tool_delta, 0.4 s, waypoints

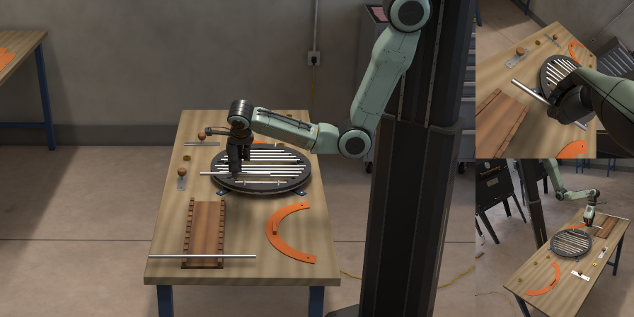R -12 1021 1919, 0 99 -11, 1 11 99, 6, tips 20 43 148, 30 68 150, 8 68 150, -13 51 67. Base. Camera 1140, 0 45 89, 100 0 0

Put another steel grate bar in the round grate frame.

R438576499491499501494t503524491i498488495m499489494r500499501 B500500500
